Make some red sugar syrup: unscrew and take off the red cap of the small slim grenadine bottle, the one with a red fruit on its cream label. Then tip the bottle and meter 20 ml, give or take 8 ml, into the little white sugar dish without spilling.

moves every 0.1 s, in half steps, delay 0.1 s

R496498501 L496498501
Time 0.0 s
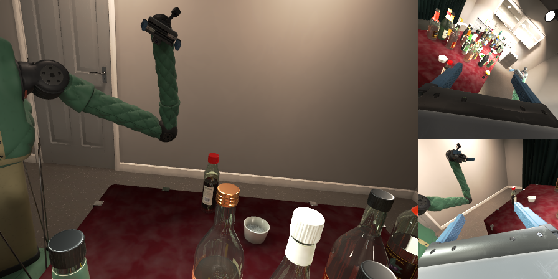C521 R396538361564514575576502435110e280627322 L463501477518520404413457474110e455609565

R513496511502502508500 L504512491502498498500
R539492528505504521495 L515536474503496497497
R561490543510506535500 L528560461505496497500
R576488554512510544491 L538574452507494494500
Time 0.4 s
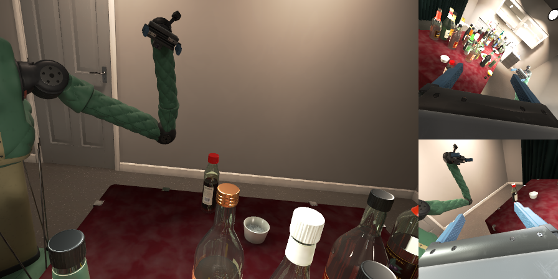C521 R404537367563521574573516433105e286620319 L467509472521522405413460472107e453615563

R581488559513512548500e582430483 L539580448508492492500
R582488561514514550497e588426490 L539584446508492492496
R581490557512518551500e587424494 L537582446509492494500
R581490557512522553496 L537582446510492491497
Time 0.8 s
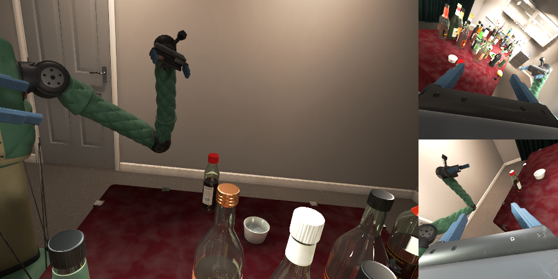C521 R422536379560537571554546430098e303604315 L476527460527527408413466465103e446625562

R584492561512526555500 L539584446512490491500
R583494559513528557496 L541584446512490491500
R583496557511532559500 L541584446510490491500
R583498559512538561495 L541586446512488489494
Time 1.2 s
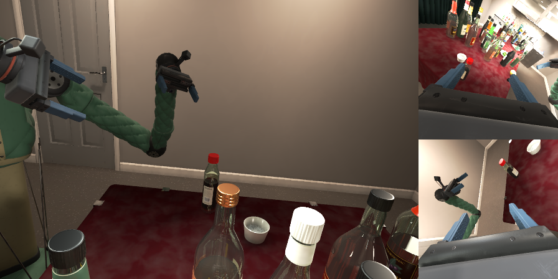C521 R439535390555553565521567429090e317590316 L485544450534532412414474457100e442630562

R579500558509542559500e595414538 L542580449514488489500e487520489
R578502556510548561496e597416550 L541582447516488488496
R571506549508552560500 L538576452516486488500
R564506545504552554497 L535570457517484486500
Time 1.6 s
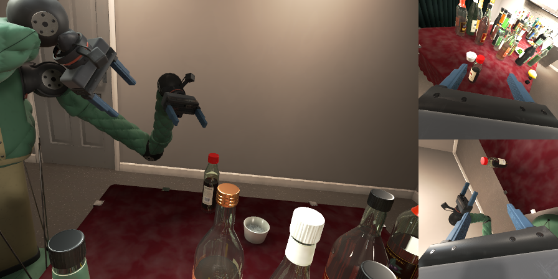C521 R457536402545571554467569436081e337570323 L494562438544538419416486448090e439634561

R549506536502546547500 L529554467515486486500
R534506525502538534500 L519534477512488489500
R518504516501526520500 L509518486508492492500
R506500507500512508500 L503506493505496497497
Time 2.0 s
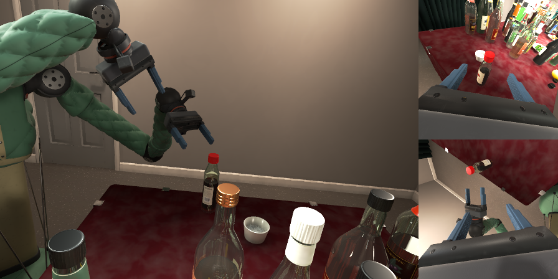C521 R467539409536583542429554454078e350555332 L501574432555542428421499439090e439635559

L498498498502498500497
L496494501500500500497
R496496501
L498496502
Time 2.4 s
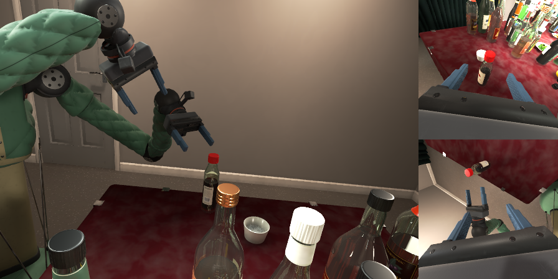C521 R468539410535584541427552456078e352553334 L501574431556542429421500438087e440635558

hold
hold
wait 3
R494494501 L494494499
R492492502 L494492499
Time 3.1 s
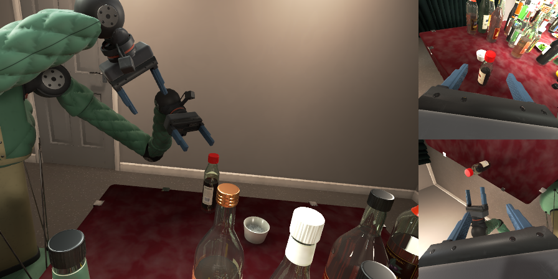C521 R468539410535584541427552456078e351553334 L501574432556542429421500438087e440635559

R494494499
hold
hold
L503522493
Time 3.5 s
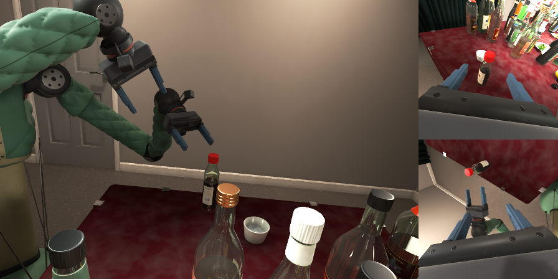C521 R467538410535584541427552456078e351553333 L501574431556542429421500438087e440635558

L509548486
L515566478
L518574471498500498497
R496496501 L523578464498500498497
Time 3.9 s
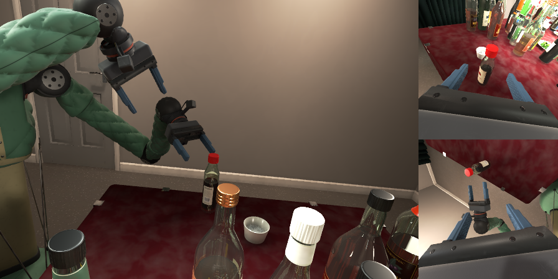C521 R467538410535584541427552456078e351553333 L504585428556542429421500438087e434641557

L526570463
L528558461500500500489
L528546463500498498484
L525532466
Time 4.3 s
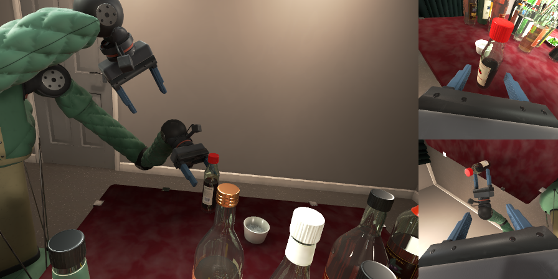C521 R467538410535584541427552456078e351553333 L510600419556541428421500438068e431647551

L518520471
L511506483
L501500496
hold
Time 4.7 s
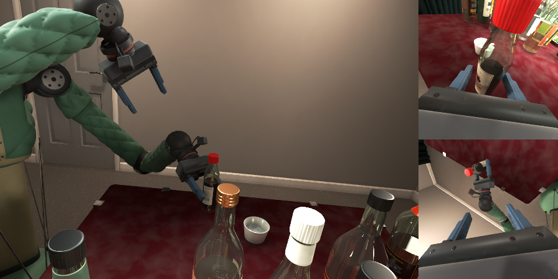C521 R467538410535584541427552456078e351553333 L514605414557541429422500438068e431648548

L496496501500500500484
hold
hold
hold
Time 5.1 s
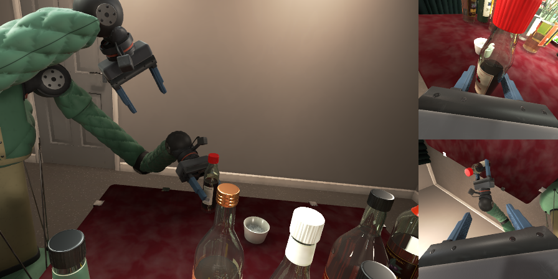C521 R467538410535584541427552456078e351553333 L514605414557541429422500438052e431648548

L496496501500500500460
L496496501500500500460
L496496501500500500490
L496496501500500500490
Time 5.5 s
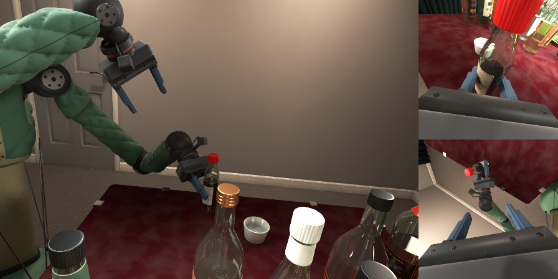C521 R467538410535584541427552456078e351553333 L514605414557541429422500438043e431648548

L496496501500500500490
hold
hold
hold
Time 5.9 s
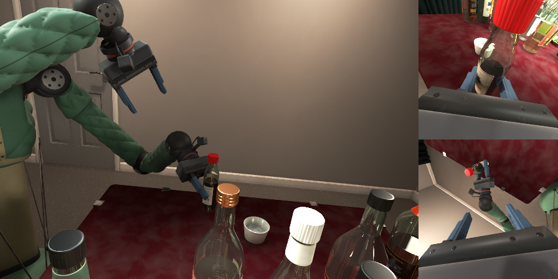C521 R467538410535584541427552456078e351553333 L514605414557541429422500438043e431648548

hold
R510498508499518515497 L490478500
R522502517500536529500 L480460501
R530506524498550535500 L457450502
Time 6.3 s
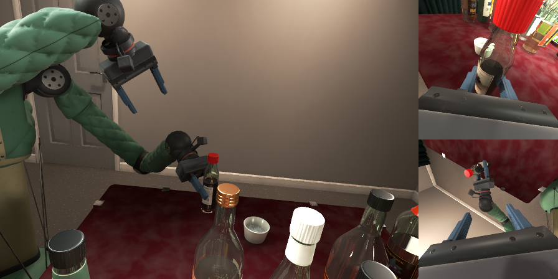C521 R469539411532586538419547463077e355549337 L513602414557541429422500438043e432647547

R532512521494560538492 L434454497
R529518518493566541500 L416460492
R522524515490568539495e551464568 L410472494
R517530511487570534500e538448557 L414482493
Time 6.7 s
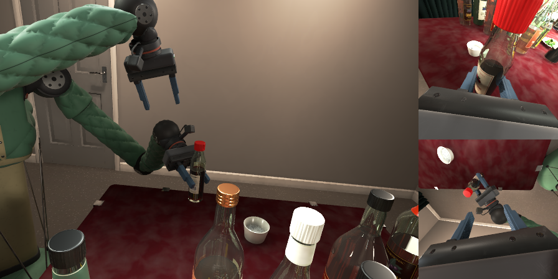C521 R476543415519595523402519503062e364538348 L499595414557541429422500438043e431649545

R512532509486570530497e528436551 L427490494
R505530503485562524500e520432545 L439492495
R500534502486554520500e518442543 L450496497500502500500
R498524498487544513500e514460536 L473494498
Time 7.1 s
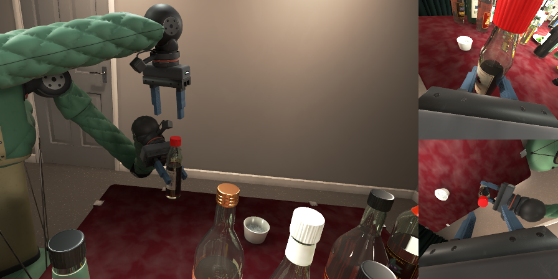C521 R479551417506600507413502548059e367523356 L485594413557541429422500438043e428652544

R495522497490534510500e516472533 L490496500
R495512497495518505500
R496500499
hold
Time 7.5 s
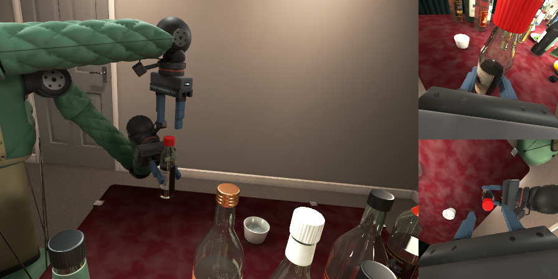C521 R479555416500600500424500566059e367518358 L483594412556541428421500438043e428652544

R496496501500500500500
R496500501500500500495
R496516501500502500500
R496534501500504500491
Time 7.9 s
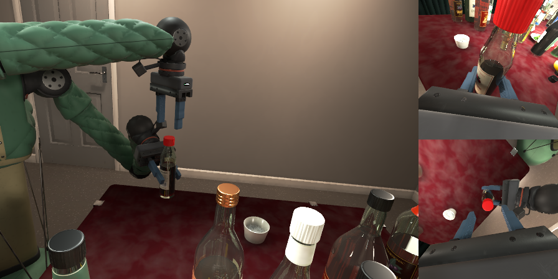C521 R479555416500600500425500566059e368519358 L483594413556541428421500438043e428652544

R496544501500506500500
R496540501
R496532501500504500500
R496524501
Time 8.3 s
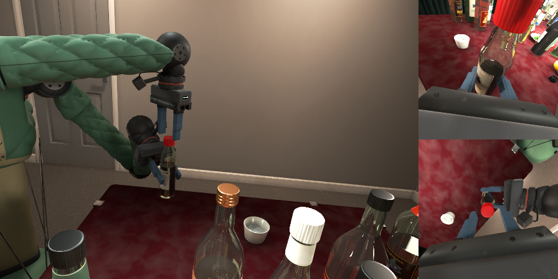C521 R479564417500600500427500568050e368523357 L483594412556541428421500438043e428652544

R496512501500502498500
hold
hold
R496496501500500500460
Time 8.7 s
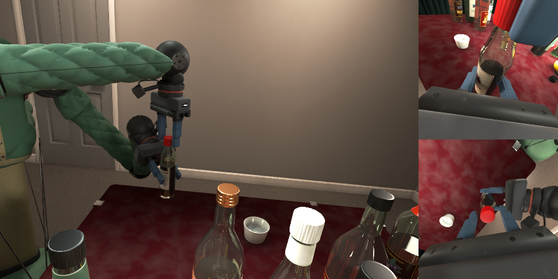C521 R479568417500600500428500569050e368525356 L483594412556541428421500438043e428652544

R496496501500500500460
R498496500500500500460
R496496501500500500490
R496496501500496500490
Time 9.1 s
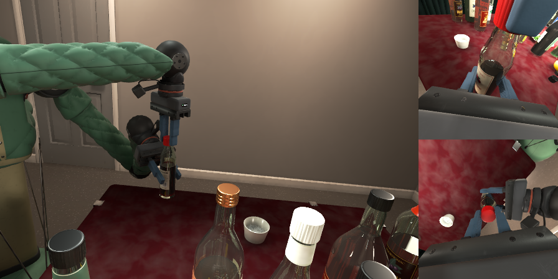C521 R479568417500600500428500569029e368525357 L483594413556541428421500438043e428652544

R496496501500472500490 L496494499500504498500
R496496501500444500500 L493494497500510498500
R496496501500416500500 L494494499500514498500
R496496501500398500500 L494496499500516498500
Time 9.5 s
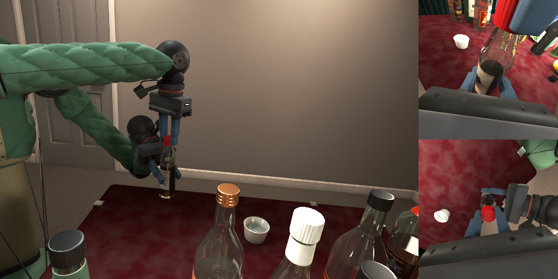C521 R479567416500600500416500554029e368525357 L483593412555541427420500440043e428652545

R498496500500390500500 L493496497500518500500
R496496501500390502500 L493496497500516500500
R496496501502392502500 L493496497500514500500
R496496501502390500500 L494496499500514498500
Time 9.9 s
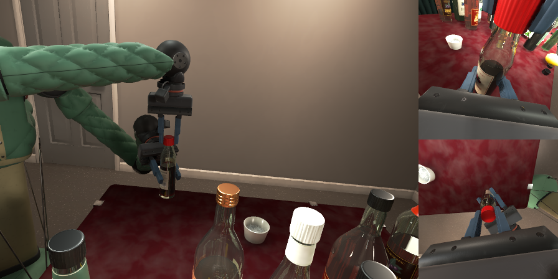C521 R479567416499600499405499468029e368527357 L482594412545541421413500451043e430647551

R496494501502392500500 L496494499500516498500
R497494503502388500500 L494494499498516498500
R497496503502392502500 L494496499498514500500
R496496501502392502500 L493496497498514500500
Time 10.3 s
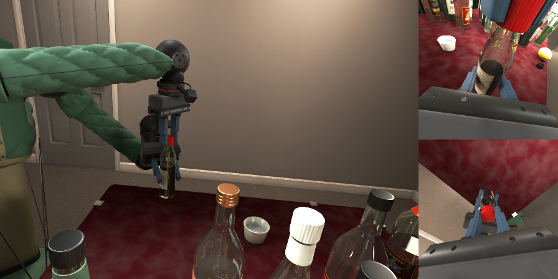C521 R479567416500600499450499414029e368528357 L482594412537541417409500460043e432644555

R496494501502390502500 L495494497500516498500
R496494501502390502500 L495494497500516498500
R496496501502392502500 L494496499500514498500
R494496501503392503500 L494496499500514498500
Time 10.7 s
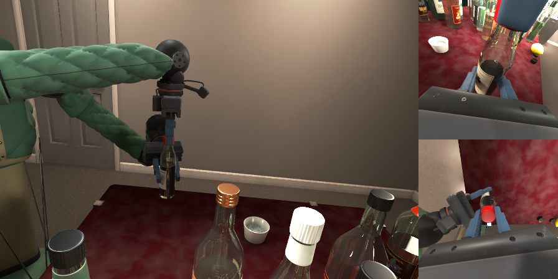C521 R479567416501600498538498408029e368529356 L481594411526541413404500471043e435640559

R494494501503392503500 L494494499498514498500
R496494501502390502500 L496494499498514498500
R496496501500392502500e514520515 L496496499500514498500
R496496501501390504500 L494496499500516498500
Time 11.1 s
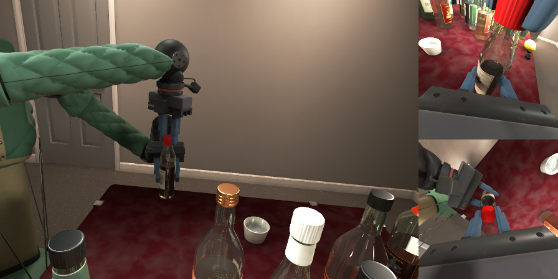C521 R479567416501600499589499455029e368530356 L480594411518541410402500480043e436637561

R496496501501390504500 L494496499500516500500
R496494501500390502500 L496494499500514498500
R494494501500390502500 L494494499500514498500
R494496501500390502500 L494496499502516498500
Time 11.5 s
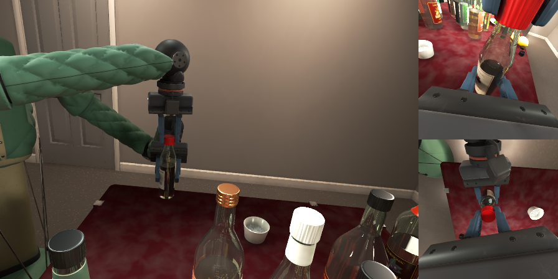C521 R480567417501600500594500534029e369532356 L480594411508540409400500491043e438635563

R496496501500390502500 L494496501502516498500
R496496501500388502500 L494496501502514498500
R496496501498392500500 L494496499502514500500
R496496501498392500500 L494496499502514498500
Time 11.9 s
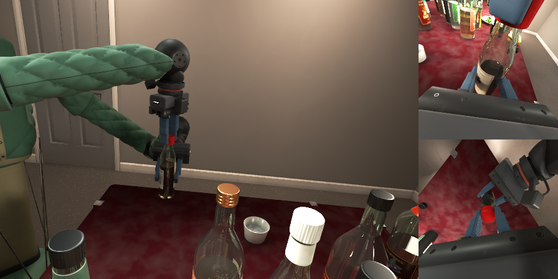C521 R479567417500600500539500592029e369532356 L479594411498540408400500503043e439633563

R496496501500406500500 L494494499502512498500
R498494500500426500500 L494494501502510500500
R498486500500456500500
R496478501 L496496501500502498500
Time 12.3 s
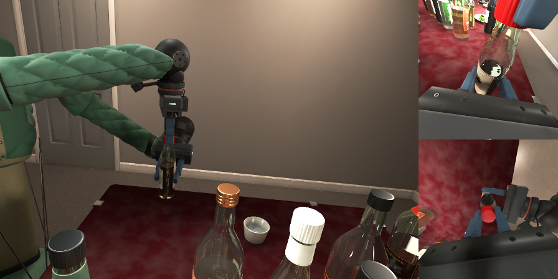C521 R479566417500600500467500594029e369532357 L479593411489540409401500512043e441631562

R496482501
hold
hold
hold
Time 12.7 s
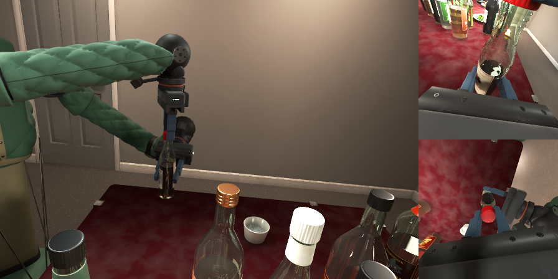C521 R479564417500600500465500594029e369531357 L479594411488540409401500513043e441632562

hold
R496484501500508500500
R493472497500516500500e505482513
R478468485500530498500e490466494
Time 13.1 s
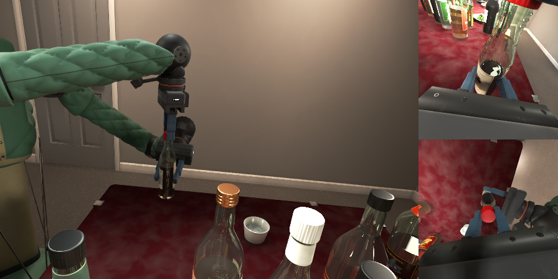C521 R479563417499600500467500594029e369530357 L479594411488540409401500513043e441632562

R462470470500542498500e478468476 L500492500502500498500
R452488460502550500500 L514482497506498492500
R451514456502558500500 L536474496513496485500
R453536457500562500500 L569476495518494479500
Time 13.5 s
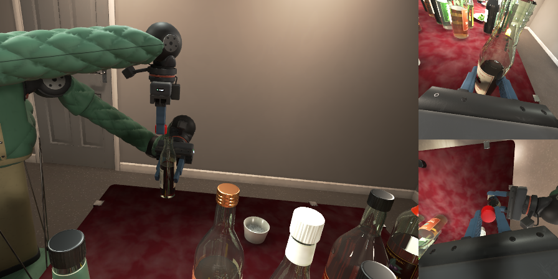C521 R473558411500600499495501600029e363524350 L480592411490542410401503512043e443630562

R457548463500560502500 L595482493517494478500
R460562468500560502500 L605486494517494478500
R462576470500560500500 L605490494516494480500
R465588473500558500500 L609492492516494480500
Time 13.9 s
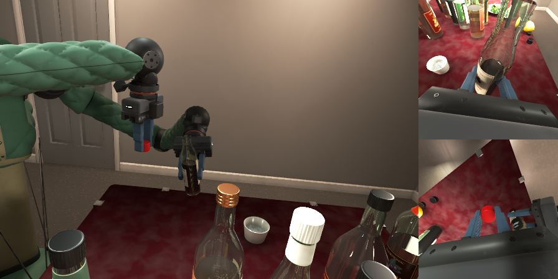C521 R463572402500600500546501589029e353531337 L502589409502556417402518510043e456615556

R472594478500550500500 L607496492514494480500
R478598483500542500500 L609498492514494480500
R483598489500534498500 L607502492516494480500e527482440
R488598492500524498500 L609502493515494478500
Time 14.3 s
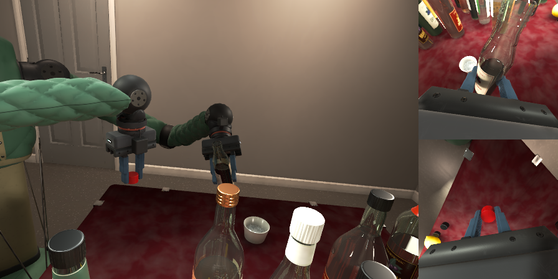C521 R459590397499600500571501570029e350539332 L523590407512563423405529509043e461610549

R491592496500514500500 L607504492517494478500
R494580499500508500500 L607508492519492475500
R496564499 L601510493518492473500
R496546499 L579510496519492475500
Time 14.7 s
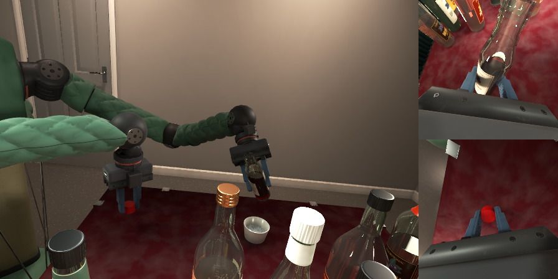C521 R457613396499600500580501560029e349552331 L550593405528570434411545510043e468603536

R496532501500500500523 L553510498517494478500
R496516501 L531508499516494480500
L515506501511496485500
L502500502506498490500
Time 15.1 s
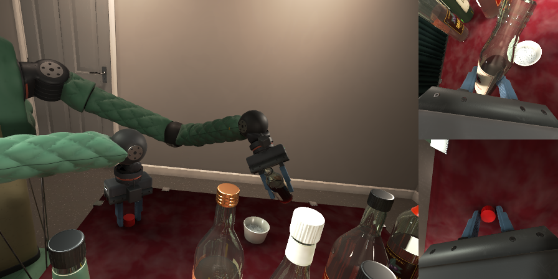C521 R457619396499600500580501560052e349554331 L562596405541572445418556512043e470600532

hold
hold
hold
L496496499
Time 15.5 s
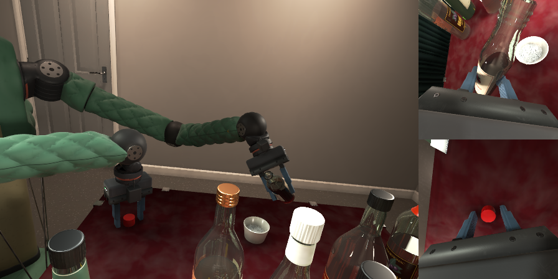C521 R457619396499600500580501560052e349554331 L562596405544572446420558513043e470600532

hold
hold
hold
R494468501502500498500 L499496504503500495500
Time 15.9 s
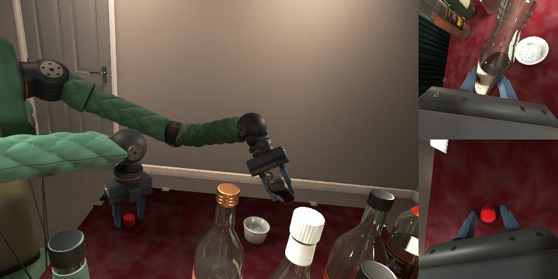C521 R457619396499600500580501560052e349554331 L562596405544572446420558513043e470600532

R492436500502502498500 L501502506508500492500
R485414497499518496500 L502508508512500489500
R478410495499536496500 L504512509511500487500
R478418493500554490500 L504518509513500485500
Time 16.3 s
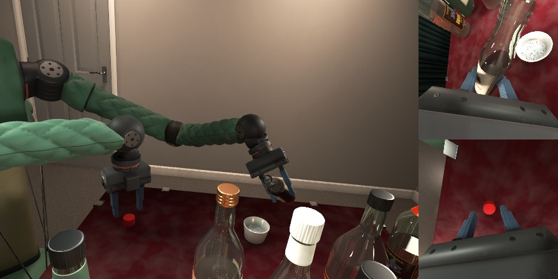C521 R456606396502600500585499552052e346546328 L563599406548572451423562517043e470599533

R480438494500564484500 L504518507513500487500e496514484
R482452492501570479500 L504522507513500487500e496514484
R482458492502572475500 L504524507513500487500
R482462492506570474500 L504520507513500485500
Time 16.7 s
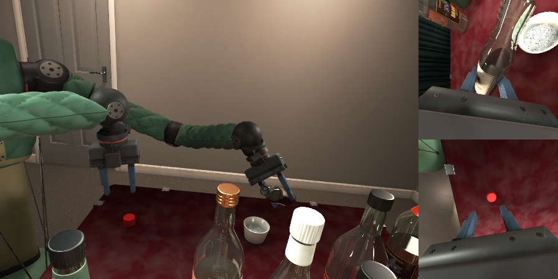C521 R452593394514599497599487507052e339540323 L565604408555572458430568523043e469601534

R480464492508570472500 L503514505511500485500
R480468492512568471500 L501510506511500487500
R480468492514566470500 L501506506513500487500
R479470490518566469500 L501500506513500487500
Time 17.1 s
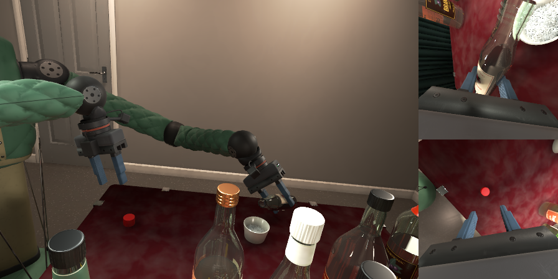C521 R449587393529595492588470462052e333539319 L566608409562570463436572529043e469601535

R477472491519564467500 L499494504513500485500
R475472491523562466500 L501490504515500484500
R473470492525560466500 L501490504515500484500
R471472490529558465500 L498488502511498487500
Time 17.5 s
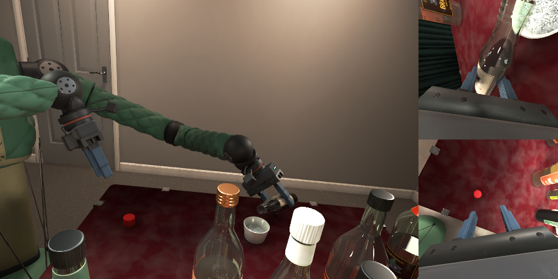C521 R444580390549586487545462419052e323544312 L567609410570566471445575538043e469600535

R466470487532558462500 L498490502508498490500
R462470486534556461500 L498490500507500494500
R458470485534550461500 L496490501503500497500
R449470485533544464500 L496492501502500498500
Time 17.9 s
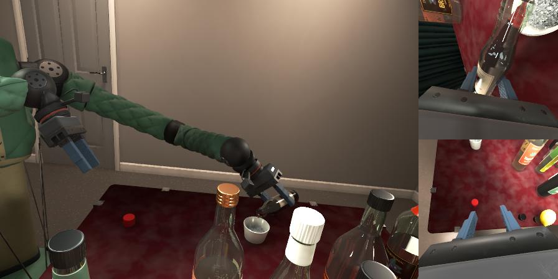C521 R437574387565574482497479402052e313556307 L567607410574563476450575542043e470599534

R443472482528534471500 L496494501
R445476484518522481500 L498492500502500498500
R454482488510512490500
R474490494
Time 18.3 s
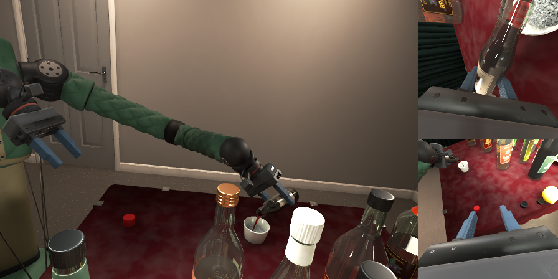C521 R426569384574564479474499404052e303563304 L567607410575562476451576543043e470599534

hold
hold
hold
R496496499
